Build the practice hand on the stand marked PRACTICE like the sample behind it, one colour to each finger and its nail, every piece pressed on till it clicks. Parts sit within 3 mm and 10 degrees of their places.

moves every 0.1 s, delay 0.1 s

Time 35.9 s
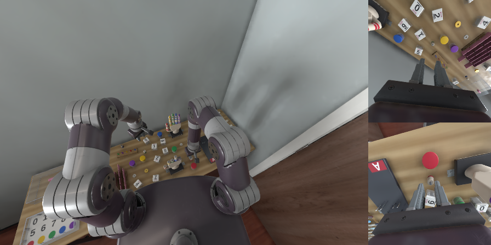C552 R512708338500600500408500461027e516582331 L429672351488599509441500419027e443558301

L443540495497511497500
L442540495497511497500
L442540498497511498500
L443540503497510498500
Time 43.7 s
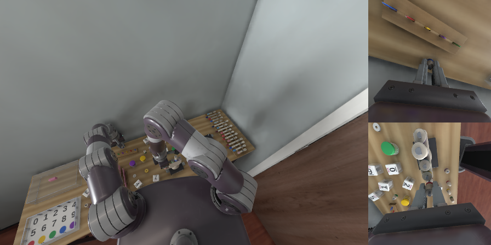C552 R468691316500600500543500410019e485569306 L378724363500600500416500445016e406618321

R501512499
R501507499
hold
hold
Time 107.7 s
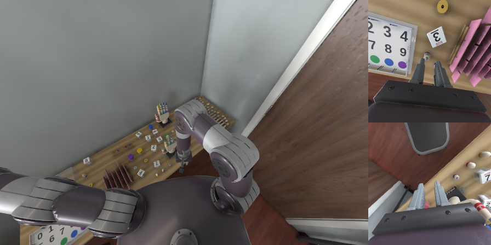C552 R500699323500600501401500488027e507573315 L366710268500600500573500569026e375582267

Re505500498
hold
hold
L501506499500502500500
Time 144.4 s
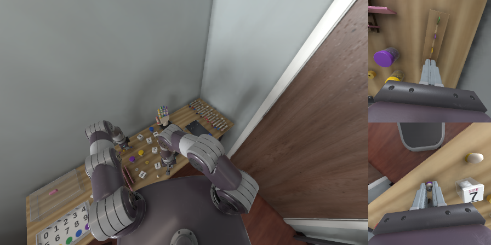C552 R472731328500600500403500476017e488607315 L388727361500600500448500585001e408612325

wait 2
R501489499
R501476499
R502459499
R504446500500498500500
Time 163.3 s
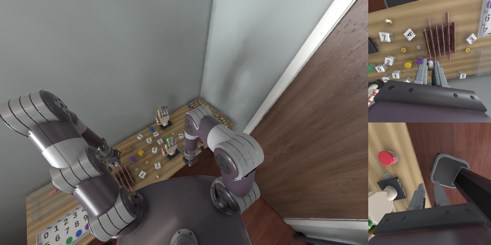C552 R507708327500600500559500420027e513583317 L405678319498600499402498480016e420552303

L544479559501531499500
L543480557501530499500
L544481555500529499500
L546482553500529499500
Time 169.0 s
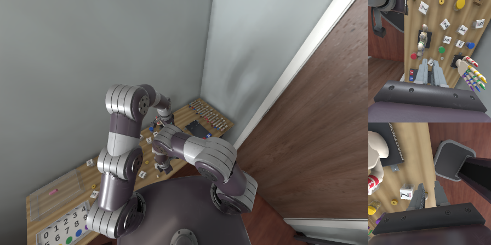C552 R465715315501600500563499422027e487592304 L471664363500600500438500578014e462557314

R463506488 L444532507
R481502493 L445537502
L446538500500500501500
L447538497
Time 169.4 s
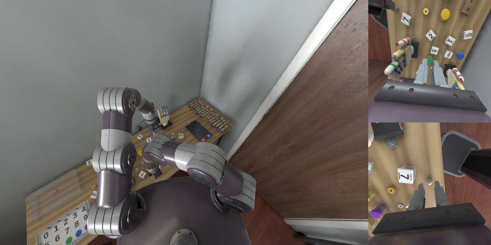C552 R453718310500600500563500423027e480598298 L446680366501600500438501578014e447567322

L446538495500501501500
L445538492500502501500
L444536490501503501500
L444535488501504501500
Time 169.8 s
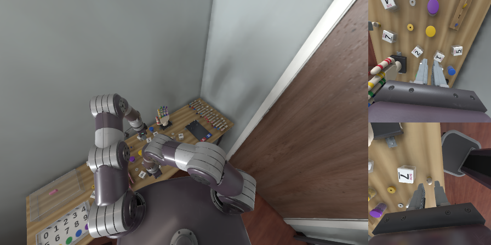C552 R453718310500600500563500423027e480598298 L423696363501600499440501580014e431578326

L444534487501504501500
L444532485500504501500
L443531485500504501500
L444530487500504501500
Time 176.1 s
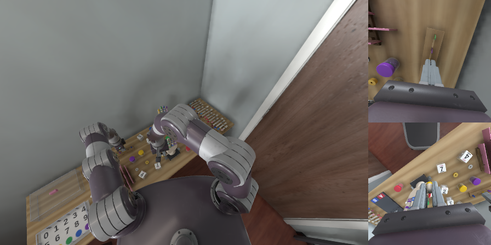C552 R464680332500600500401500489017e498568306 L381727357500600500448500585001e404612322

R502480522501550500500
R504481522500548500500
R506482522500545500500
R508486518500535500500
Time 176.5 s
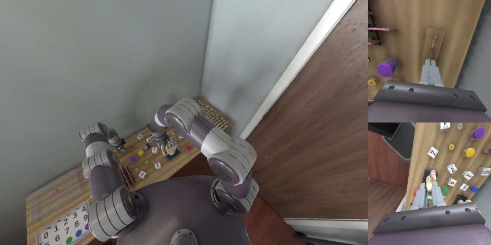C552 R465673342500600500417500556017e501566309 L381727357500600500448500585001e404612322

R507490513501524500500
R505495506501512500500 L501499499
R502498501500504499500
hold
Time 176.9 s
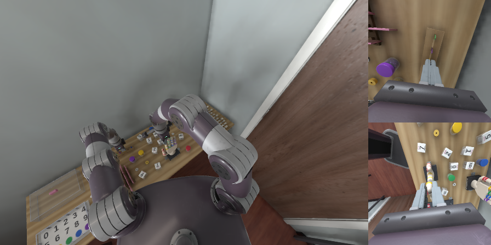C552 R467669347499600500437499578017e503565310 L381727357500600500448500585001e404612322

R501499499
R502500500
R504505502
R507511504500499501500
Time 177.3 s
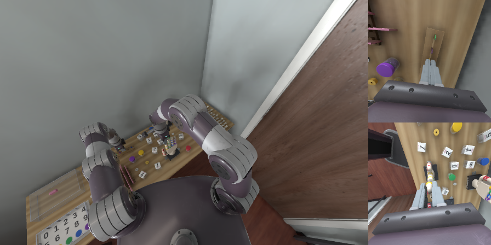C552 R467669347500600500437500578017e503566311 L381727357500600500448500585001e404612322

R506515503
R503516501
R501515499
R501513498
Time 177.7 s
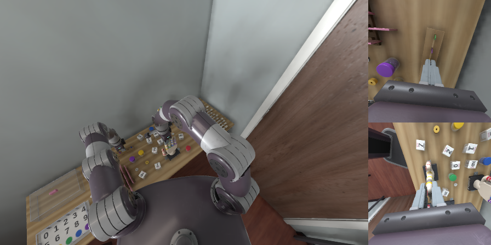C552 R469676348500600500437500578017e502570313 L381727357500600500448500585001e404612322

R501507499
hold
R502504499
hold
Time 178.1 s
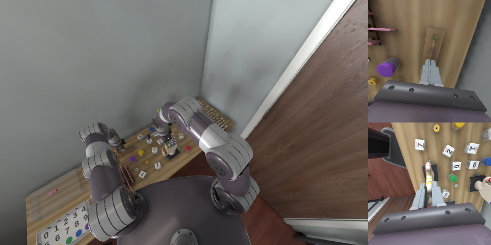C552 R468678349499600500437500577017e501570314 L381727357500600500448500585001e404612323

hold
R502507499
R502511499
R502512499
R502510498
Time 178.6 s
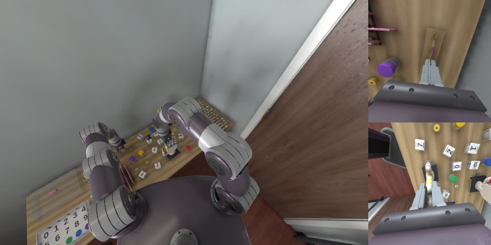C552 R468679349499600500437500577017e501571315 L381727357500600500448500585001e404612323

hold
hold
R502506499
R502503499500500500510
R502502499
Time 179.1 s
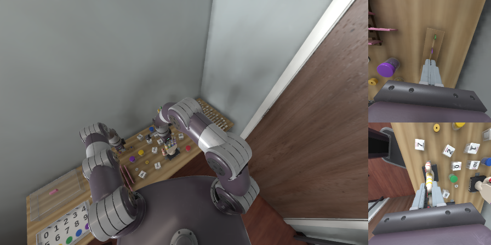C552 R468679349499600500437499577017e501571315 L381727357500600500448500585001e404612323

hold
hold
R501497498 L501497499
R501489498 L501489499
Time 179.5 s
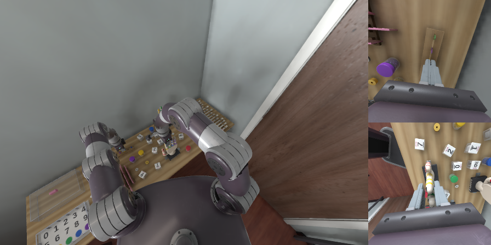C552 R469680348499600500437500577027e501571314 L381727357500600500448500585001e404612322

R501480498 L501477499
R503473492500498500500 L503460499500499500500
R507472483500495500523 L506446498500496500500
R517481467500490500500 L510439497500485500500
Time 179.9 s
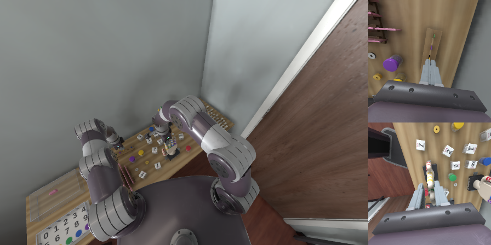C552 R469671346499600500435499576027e504564309 L382716357500600501447499585001e405597321

R526494455500485499500 L514439496500472500500
R535512454499482499500 L520442495500463500500
R542526463499481500500 L524447496500458500500
R546538480499481500500 L528452496500456500500
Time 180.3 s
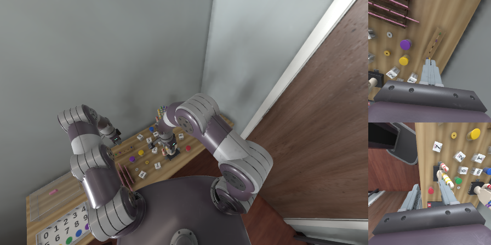C552 R478670332500600501422499563050e508558302 L386694356499600501422498563001e410580319

R546543494500481500500 L532456496500455499500
R545543502500482500500e510528522 L536460496500454499500e514480494
R543539504500483500500e513528522 L539464496499453500500e527470490
R536528500500488500500 L542468495500453500500
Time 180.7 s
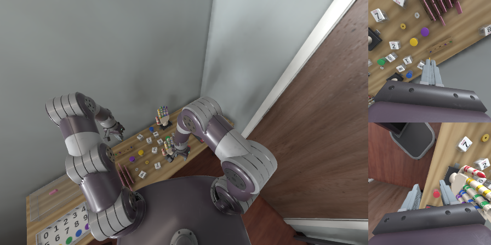C552 R498689328499600500407499537050e514568310 L400674355499600500400499495001e422560312

R526515495501493500500 L544470496500453500500
R514507494501496499500 L546476496500453500500
L547479497500453500500
R501500499500500500500 L549484499500453499500
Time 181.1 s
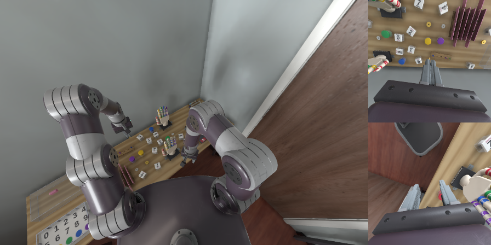C552 R507696327499600500404499528050e516572312 L415664354497600499419497441001e431554309

L550488501499453499500
L552494501499454499500
L554499500500454499500
L555504496500454499500
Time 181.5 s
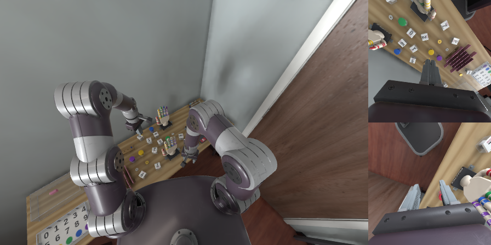C552 R507696327499600500404499528050e516572312 L438659354499600497481497402001e445550307

R500499499 L555507491500455499500
L553507485500458499500
L549507482500462499500
L539505483500470499500
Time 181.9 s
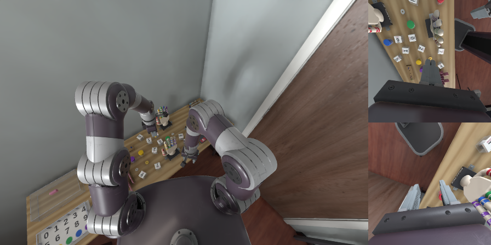C552 R507696327499600500404499528050e516572312 L460662350501600496541497409001e455550306

L528503487500480499500
L515501493500489499500
hold
hold
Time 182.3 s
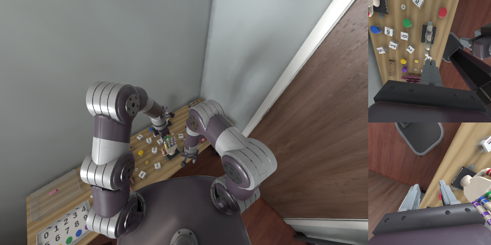C552 R507696327499600500404499528050e516572313 L469663346502600497563496422001e459550305

L500500499
hold
hold
hold
hold
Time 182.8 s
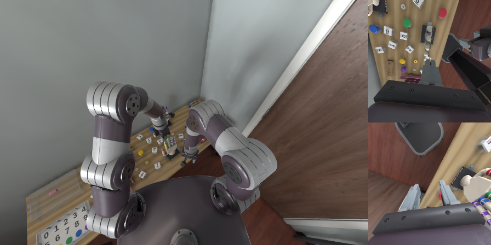C552 R507696327499600500404499528050e516572312 L470663346502600497563496422001e459550306

R499500499
hold
hold
hold
L501507499
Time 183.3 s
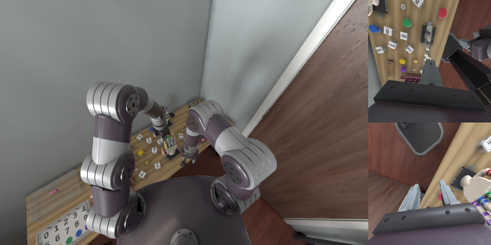C552 R507696327499600500404499528050e516572312 L470663346502600497563496422001e459550306

L501515499
L501519499
L501517500
L500511500
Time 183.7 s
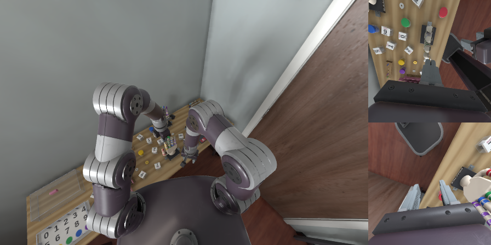C552 R507696327499600500404499528050e516572312 L470670346502600496563496422001e460554310

L499506500
L498503502
R500499499 L498503502
L499505501
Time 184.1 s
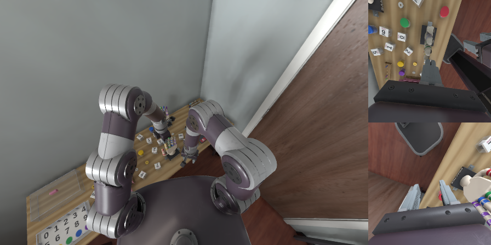C552 R507696327499600500404499528050e516572312 L469672347502600496563496422001e460556311

L500506499
L500504499
hold
hold
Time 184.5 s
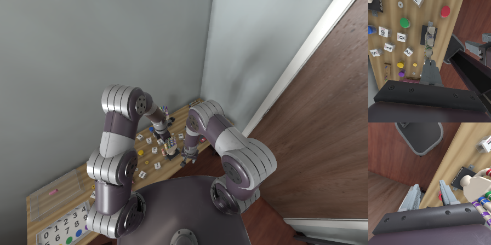C552 R507696327499600500404499528050e516572313 L469674347502600496563496422001e460557312

L500503499
L500505499
L500505499
L499506499
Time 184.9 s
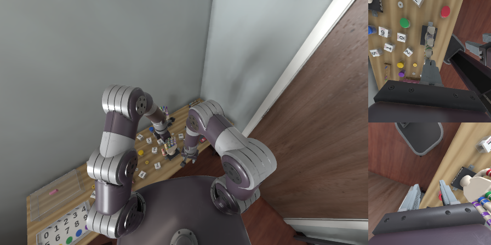C552 R507696327499600500404499528050e515572313 L469675347502600497563496422001e460557313

hold
L499506500500500500500
hold
hold
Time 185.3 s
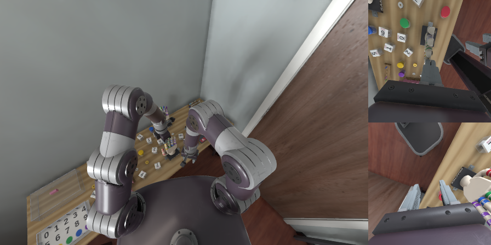C552 R506696327499600500404499528050e515572313 L469675347503600497563496422001e460557313

L500504499
L500503499500500500513
hold
hold
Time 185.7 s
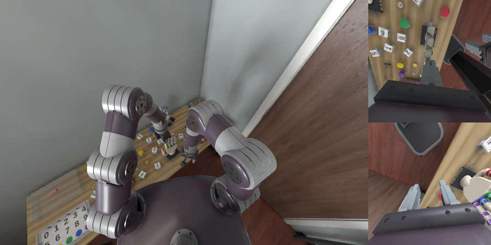C552 R507696327499600500404499528050e516572313 L469675347503600497563496422014e460557313

hold
L500496498
L500486498
L498473499
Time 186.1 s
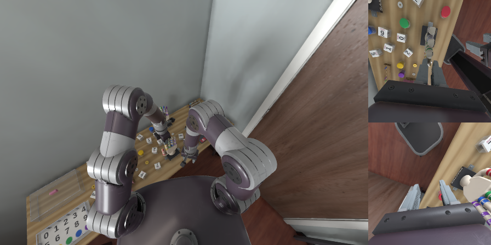C552 R507696327499600500404499528050e516572312 L469675346503600497563496422014e460557313

L492458500
L483449501
L468457503
L453475505
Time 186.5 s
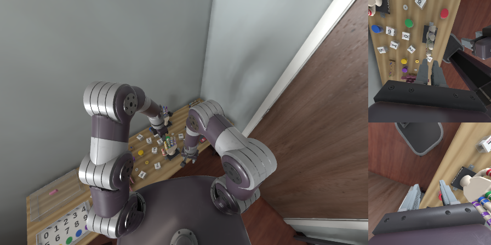C552 R507696327499600500404499528050e515572312 L465657347503600498563496422014e454546302

L441499507
L436518507
L436533506
L438540505
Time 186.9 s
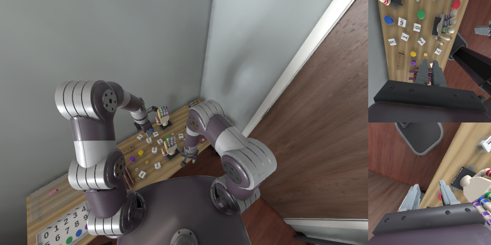C552 R507696327499600500404499528050e516572313 L441659351504600497563495422014e441550307

L441544503
L443546501
L445548501
L446550501
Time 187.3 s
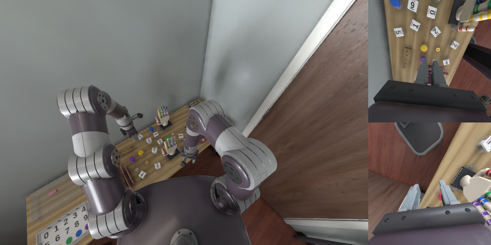C552 R507696327499600500404499528050e516572312 L417677352504600496563495422014e426564316

L446551499501501502500
L446552498501502502500
L447551497502505502500
L446550496503508503500
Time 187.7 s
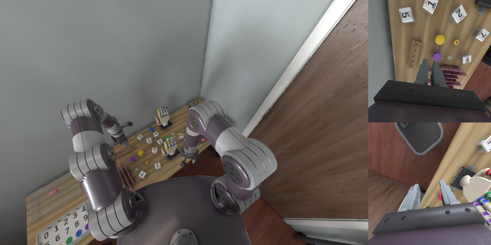C552 R507696327499600500404499528050e516572312 L395699352503600497561495421014e410584320

L445547494503508503500
L447542492502507502500
L457531491
L469519492501502502500
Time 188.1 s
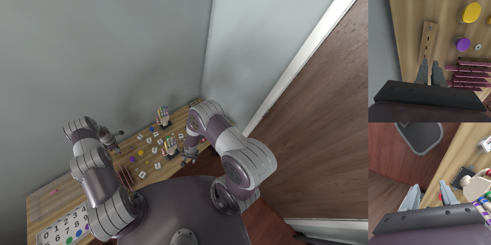C552 R507696327499600500404499528050e516572312 L376715350502600499553498415014e400600318

L484508495
L495502497
hold
hold
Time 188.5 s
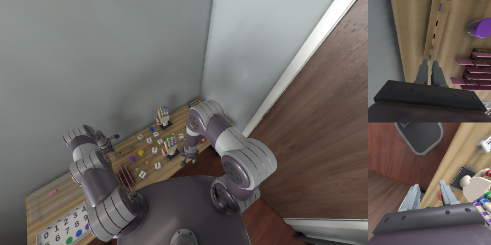C552 R507696327499600500404499528050e516572312 L367721348500600500552500414014e396608316

L501502499
L500505499
L500507499
L500508499
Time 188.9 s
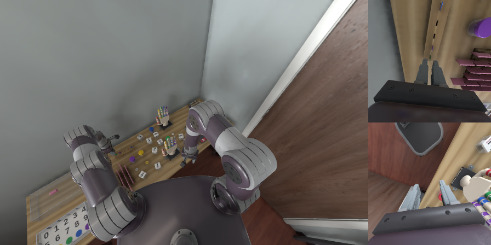C552 R507696327500600500404500528050e516572312 L367722348500600500552500414014e396610315

L501509499
L501508499
L501507499
L501505500
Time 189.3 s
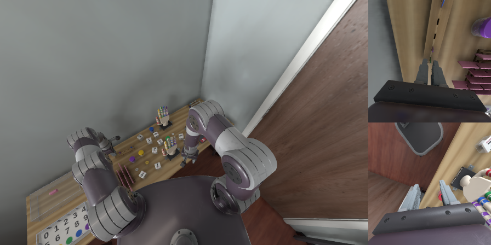C552 R507696327500600500404499528050e516572312 L367726348500600500552500414014e396614315

L501503499
hold
hold
L501498500500500500486
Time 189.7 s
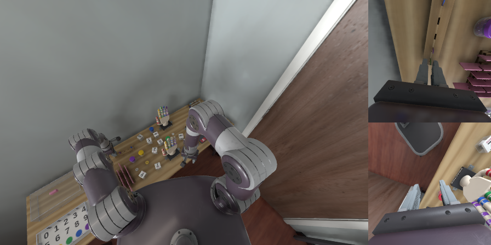C552 R507696327500600500404499528050e516572312 L367728348500600500552500414014e396615315

hold
hold
L501499499
hold
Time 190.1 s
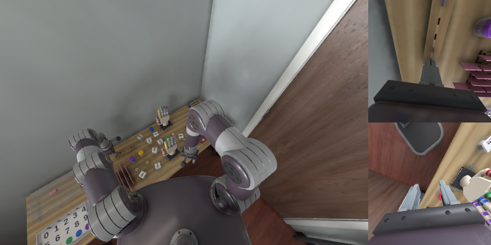C552 R507696327500600500404499528050e516572312 L367728348500600500552500414001e396615315

hold
L501488499
L502476499
L503458499500501500500
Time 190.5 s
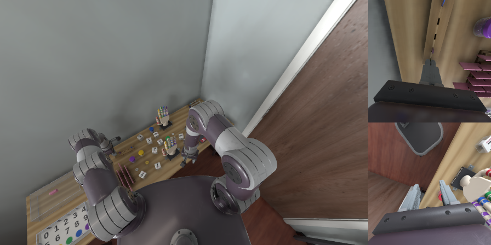C552 R507696327500600500404500528050e516572312 L367725348500600500552500414001e396610315

L506446498500504500500
L512439498500514500500
L521440498500525500500
L533447498500533500500
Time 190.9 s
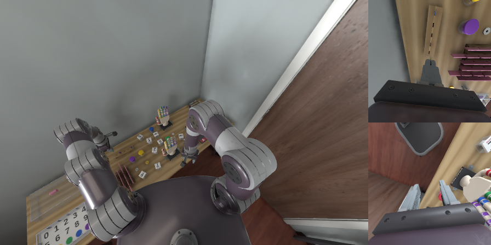C552 R507696327500600500404500528050e516572312 L370703348499600501540501408001e400587314

L542455498500538500500
L550465499499541499500
L554473500499542499500
L556479501499542499500
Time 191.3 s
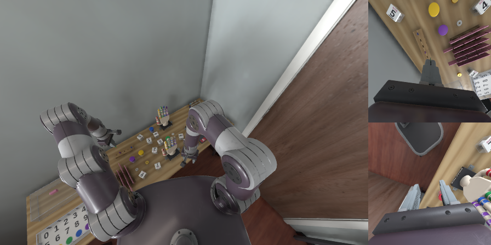C552 R507696327500600500404500528050e516572313 L384688348499600502494502400001e409573313

L557482501500543499500
L557483501500543499500
L556483501500544499500
L556482502499544499500
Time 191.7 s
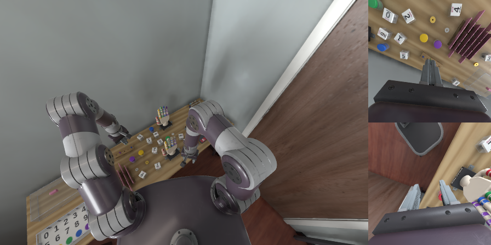C552 R507696327500600500404500528050e516572312 L409679349500600502432501426001e426561312

L555481503499544498500
L555480503500544498500
L555479503500544498500
L555479502499543499500
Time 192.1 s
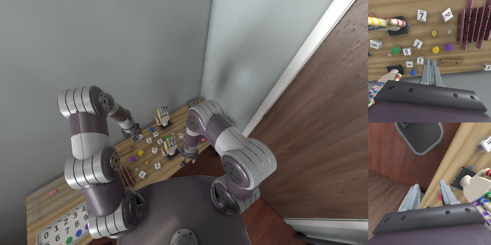C552 R507696327500600500404500528050e516572312 L432671350502600501402502480001e439555310

L555478502499542499500
L556478502500542499500
L557479502500541498500
L557484500499538499500
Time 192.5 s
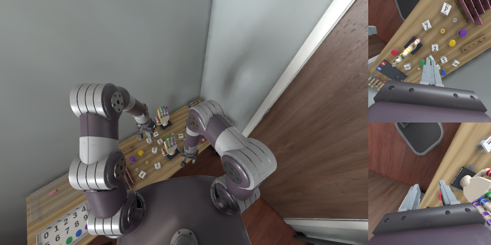C552 R507696327500600500404500528050e516572312 L454663351502600499408502539001e452550306

L555490498499534499500
L544497497499527499500
L530503496499518499500
L515503497500509499500
